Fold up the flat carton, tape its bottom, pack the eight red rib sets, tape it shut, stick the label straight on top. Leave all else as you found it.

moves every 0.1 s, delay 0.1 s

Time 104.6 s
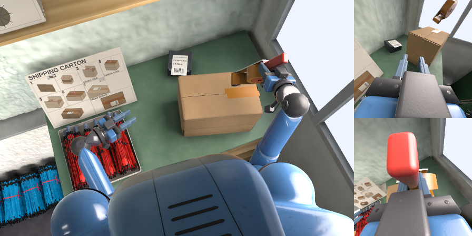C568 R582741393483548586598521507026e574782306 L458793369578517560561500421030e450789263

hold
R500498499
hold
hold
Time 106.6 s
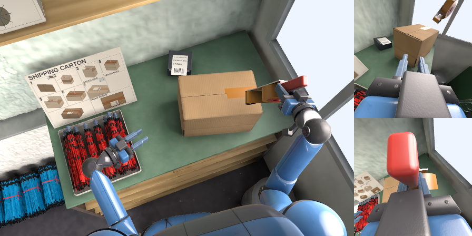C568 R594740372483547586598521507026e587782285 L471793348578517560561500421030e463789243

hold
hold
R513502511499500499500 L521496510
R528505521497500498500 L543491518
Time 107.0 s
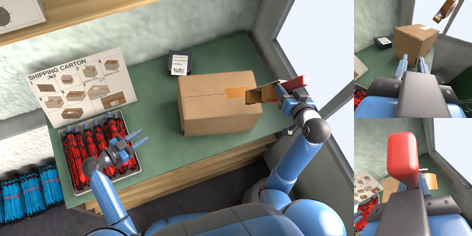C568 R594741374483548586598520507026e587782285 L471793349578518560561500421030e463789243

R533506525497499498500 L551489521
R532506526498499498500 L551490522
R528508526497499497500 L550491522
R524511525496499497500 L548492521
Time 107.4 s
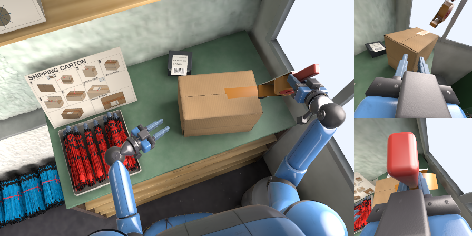C568 R609744385484553583598518508026e594777292 L494789358578518560561500421030e464789245

R521516523495498499500 L548493520501499499500
R519522521494498500500 L550494518
R516527519494498500500 L552496518500499500500
R511530518494497501500 L551498518499498500500
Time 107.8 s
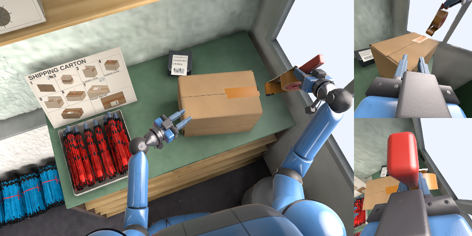C568 R618754395482560578598517510026e599772298 L516786367578517561562500421030e466788251

R504529516494496502500 L547499516
R498524513494496503500 L539500512500499500500
R497512507 L522499506
R498502501 L506499501
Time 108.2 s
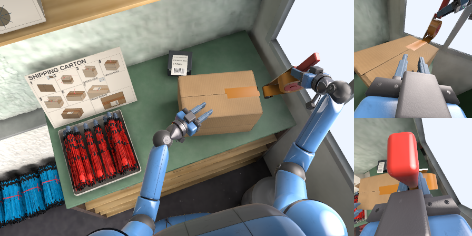C568 R619766402475566571597522513026e600769301 L536787373576517562563500422030e470786259

hold
hold
L500499499
hold
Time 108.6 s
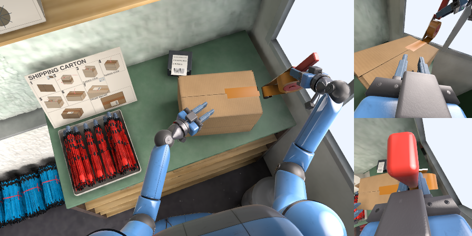C568 R619766402476566571597521513026e600769301 L536786373576517562563500422030e471786260

L501500499
R501498499 L501499498
hold
R500497498500500500500
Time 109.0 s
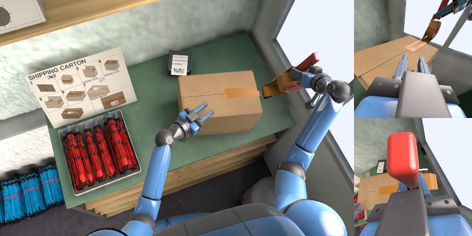C568 R620766403476566571597521513026e600769301 L536786373576517562563500423030e471786260

R499498499
hold
R499501499 L500503499
R496506498500500501500 L501511498
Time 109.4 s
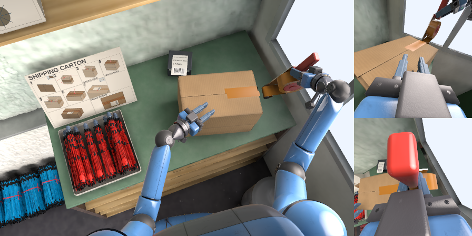C568 R619766402476566571597521513026e600769302 L536786373576517562563500423030e471786260

R493511497500500502500 L503518497500499500500
R493513497500500502500 L503521497
R492510497501500502500 L502518497
R490506497 L501511498
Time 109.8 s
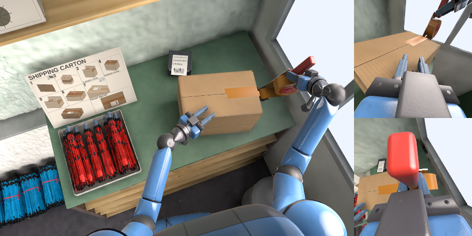C568 R617772402474566571596524513026e598771299 L538794373576517563564500423030e471787259

R489501498 L501512497
R489498500
R488496500
R487494501
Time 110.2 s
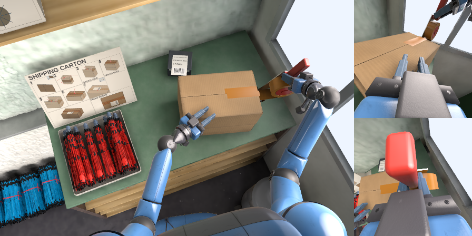C568 R612772400474565571596524513026e596773297 L538794372576514563564500423030e471787258

R487493501
R487491500500499501500
R487488500500499501500
R488484500500499499500
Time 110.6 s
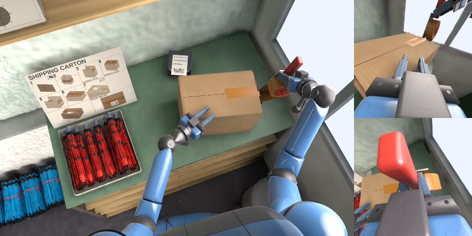C568 R607769400476566571597521513027e594774298 L538794372576514563564500423030e471787258

R488482500500500498500
R488482500500500497500
R487482501500500496500
R487483501500500495500
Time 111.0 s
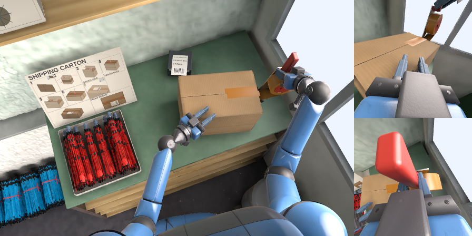C568 R603762400481567572598513513027e592773300 L538794372576514563564500423030e471787258

R488486500501499496500
R493492501
hold
hold
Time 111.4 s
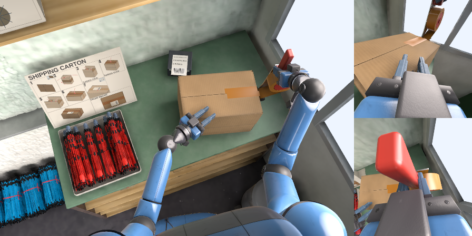C568 R600757400486568572599505514027e589772302 L538794372576514563564500423030e471787258

R498499501
R495497501500500501500
R490492501500501497500
R485489501500502494500
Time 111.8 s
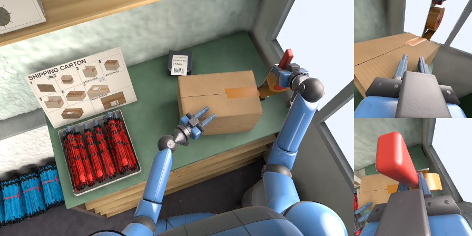C568 R599756400488568572599503514027e589772303 L538794372576514563564500423030e471787258

R483490501500502493500
R481492502501502493500
R480495502500502494500
R478499501500501496500
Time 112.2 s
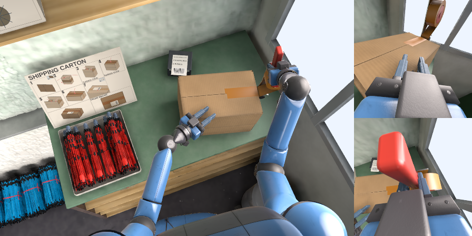C568 R592752400500568573599489510027e583772305 L538794372576514563564500423030e471787258

R476501501500501498500
R474502501499501500500
R473503500499500501500
R472503500
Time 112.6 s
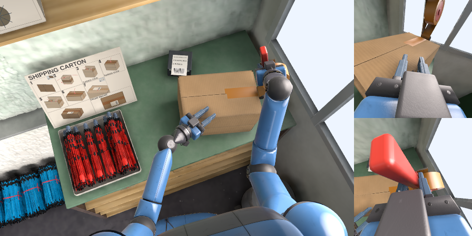C568 R583751400507567574598481508029e576772305 L538794372576514563564500423030e471787258

R472505500498500502500
R476505499
R485506501
hold
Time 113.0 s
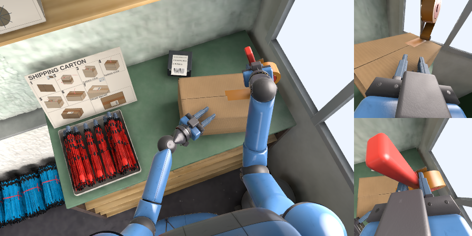C568 R573750399509566574597478508028e570773304 L538794372576514563564500423030e471787258

hold
hold
R496509496503502504500
R489508489507505504500
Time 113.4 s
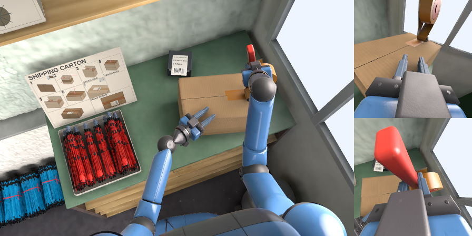C568 R573750399508567574598480508026e570772305 L538794372576514563564500423030e471787258

R482508488507505504500
R476508492504504504500
R473508496502503503500
R471509499501502503500
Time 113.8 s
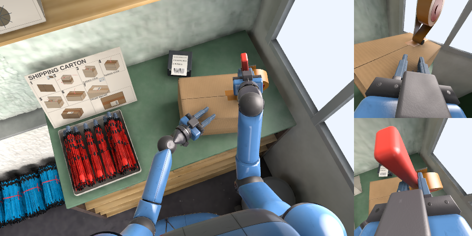C568 R564750393511557582599483498026e566778296 L538794371576514563564500423030e471787258

R471509501
R470509502499500503500
R470509503
R470509503
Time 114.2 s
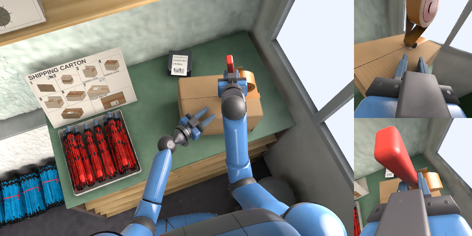C568 R551749392511555583599485496026e560778294 L538794372576514563564500423030e471787258

R470509503498499502500
R470509502
R470509502498499501500
R470509502498499500500
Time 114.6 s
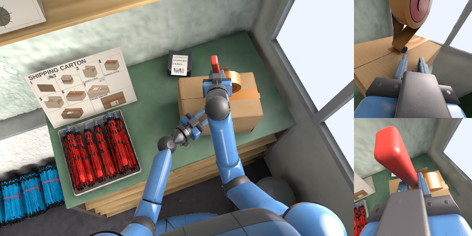C568 R538750391510555583599485497026e554777294 L538794372576514563564500423030e471787258

R471509502498499499500
R473509502498499499500
R474509502498499499500
R474510502498499498500
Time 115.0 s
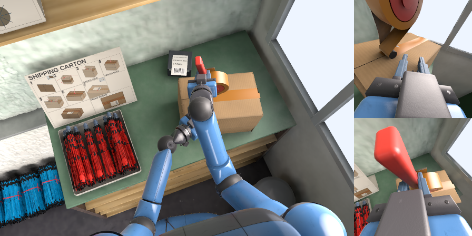C568 R526750391511555583598482498026e548775295 L538794372576514563564500423030e471787258

R475510502499499498500
R476509502499499499500
R485509502
R495509503
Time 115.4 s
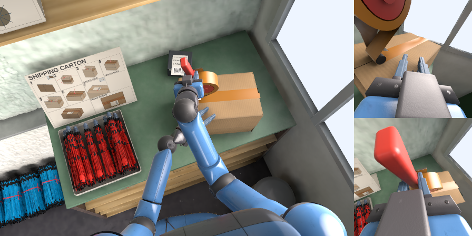C568 R516750390513554583597477499026e543773295 L538794372576514563564500423030e471787258

hold
hold
R472512501499499491500
R445515498500498481500
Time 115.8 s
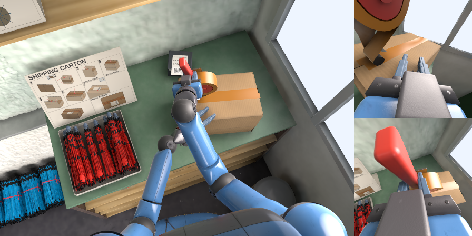C568 R515750390514553583597476499026e542773294 L538794372576514563564500423030e471787258

R434519497500498478500
R437520497500499479500
R446522497500500481500
R458522498501500484500
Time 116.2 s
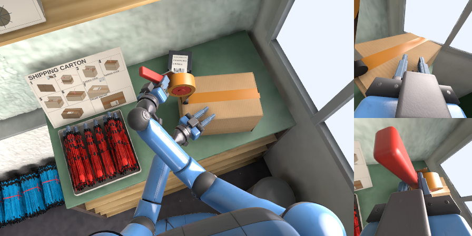C568 R487756388532543585581441500026e526765293 L538794372576514563564500423030e471787258

R473520499500499488500
R483519501499499492500
R489517502500500493500
R491513501501499492500
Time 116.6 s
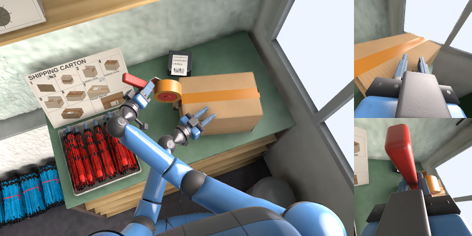C568 R476764388539536585569428499026e517759292 L538794372576514563564500423030e471787258

R498506500501500491500
R506500501501500491500
R507505502500500493500
R505514502
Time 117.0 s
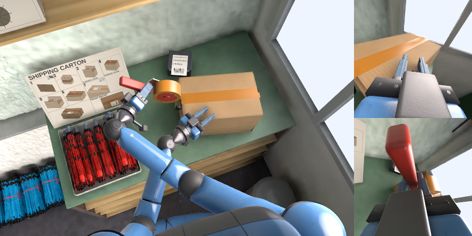C568 R475767387542531585561421499027e516757292 L538794372576514563564500423030e471787258

R504519502
R504521502
R504513502
R503505502
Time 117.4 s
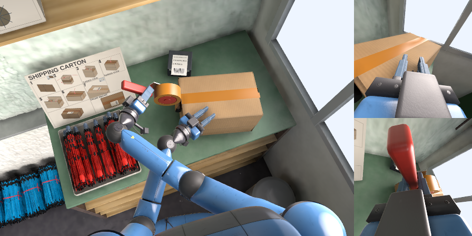C568 R476774387542531585560420499027e516758292 L538794372576514563564500423030e471787258

R503501502
hold
R505498502500500499500
R514491503499500507500
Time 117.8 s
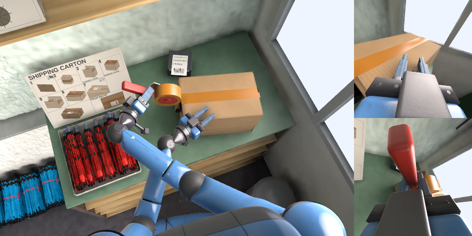C568 R476775388542531585561421499027e516758292 L538794372576514563564500423030e471787258

R523484504499501517500
R524480503498501522500
R519479503498500523500
R512477503499500522500
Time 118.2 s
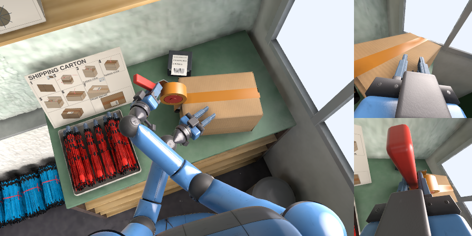C568 R484768388531544584581441501027e524765291 L538794372576514563564500423030e471787258

R507475502499500520500
R503470502499501515500
R499464502499500511500
R498461501499500509500
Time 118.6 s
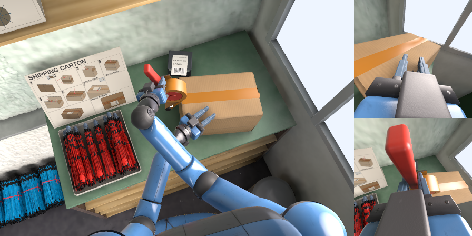C568 R487755388517553583594467502026e527766293 L538794372576514563564500423030e471787258

R498464501499500508500
R499479501500500505500
R500493502
hold
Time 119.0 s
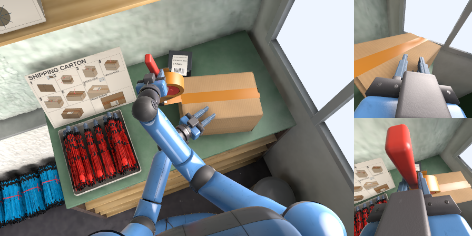C568 R486743388511555583597477502026e524761297 L538794372576514563564500423030e471787258

hold
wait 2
R501501502
hold
R500501502
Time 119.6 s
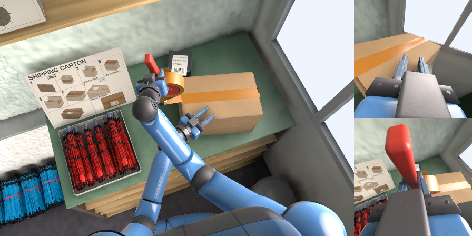C568 R486743389511555583597477502026e524761297 L538794372576514563564500423030e471787258

R500500502
hold
hold
R492508500502498490500
R482517499503497480500
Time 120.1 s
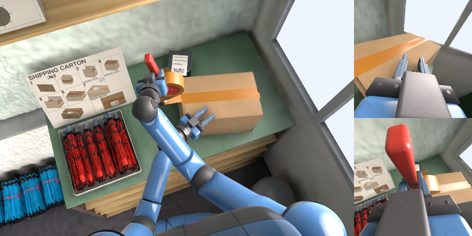C568 R486743389511555583597477502026e524761298 L538794372576514563564500423030e471787258

R478521498503497476500
R478519498504496476500
R479520498504496477500
R482521499503497478500
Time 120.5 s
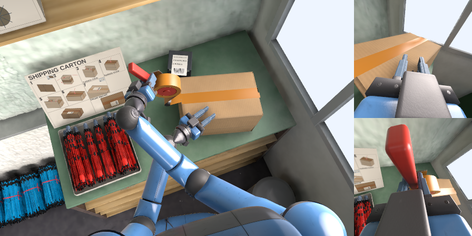C568 R477752388524544586584445505026e520760293 L538794372576514563564500423030e471787258

R487524499502498479500
R492525500502499481500
R497522500502500485500
R500516501501500489500
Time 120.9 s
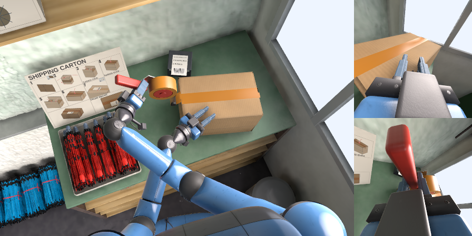C568 R471762387534532589562422504026e516758291 L538794372576514563564500423030e471787258

R503510501500499492500
R506505501500500494500
R506506501501500496500
R505508502501500496500
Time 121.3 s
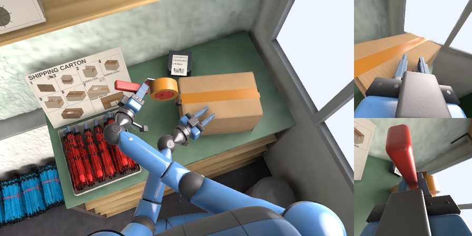C568 R472767387537527589552415504026e516758290 L538794372576514563564500423030e471787258

R504511502
R502512502
R502514502
R502514501
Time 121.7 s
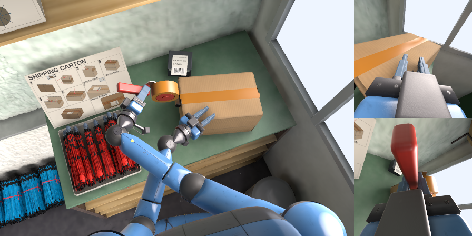C568 R473772387537525589550414503026e517759290 L538794372576514563564500423030e471787258

R502514501
R502514501
R502508501
hold
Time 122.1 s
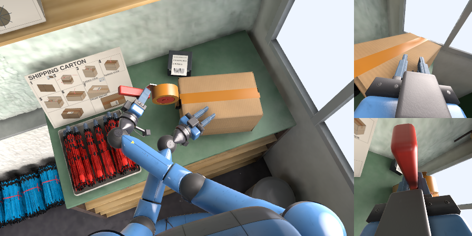C568 R473778387537525589551414503026e517760290 L538794372576514563564500423030e471787258

hold
R512493503499501506500
R522487504498501515500
R528484505498500519500
